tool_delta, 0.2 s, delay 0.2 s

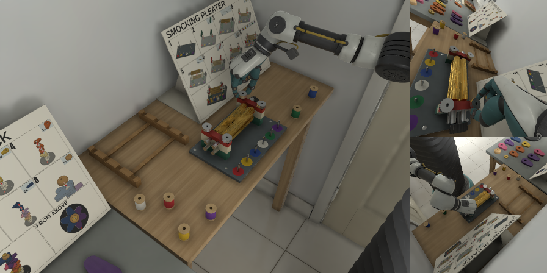R 136 689 871, 0 100 0, -92 0 -39, 12, tips 15 28 124, 15 63 125, 7 45 63, -10 43 56, -22 42 51. Base. Camera 789, 2 71 70, 100 -3 0

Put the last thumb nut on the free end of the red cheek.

R501500501500500500507t493496500i507504500m500500503r500499503l500499502 B500500500
